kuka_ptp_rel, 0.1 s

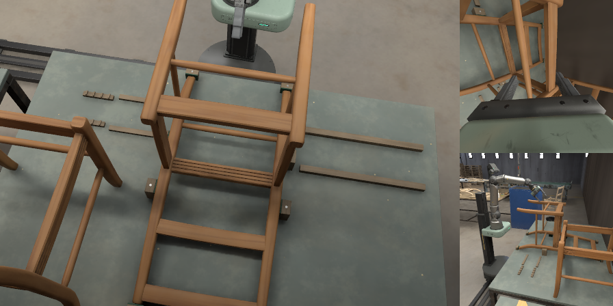R joints -18 -2 -8 100 -8 37 -79, 579 74 554, 71 4 -70, 70 4 72, 80. Torso joints 407. Camera 1312 177 1386, -43 -6 -90, -20 98 3

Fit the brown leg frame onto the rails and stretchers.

END
